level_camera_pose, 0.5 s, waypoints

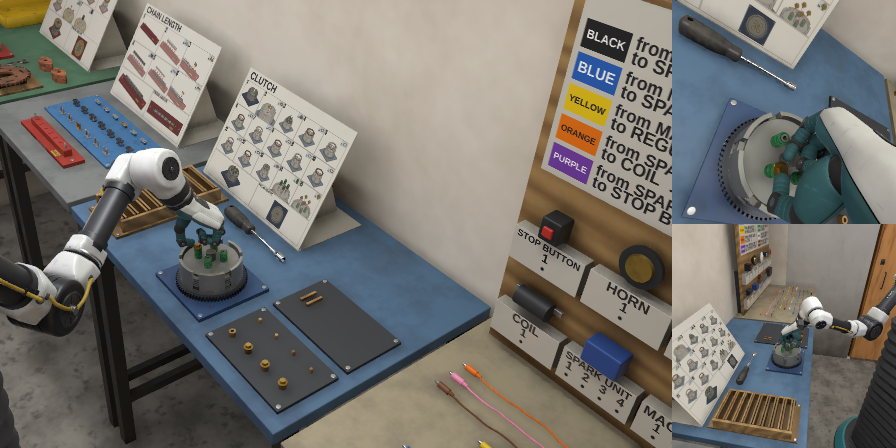R -221 898 1194, -13 99 -7, 89 15 43, 6, tips 17 32 106, 18 62 108, 7 44 74, -10 41 65, -22 39 59. Base. Camera 1852, 4 57 82, 100 -7 0
R445724548487599493589515543006t500500500i500500500m500500500r500500500l500500500 B500500500

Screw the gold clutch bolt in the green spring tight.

R445725549500599489497511599006r500499501
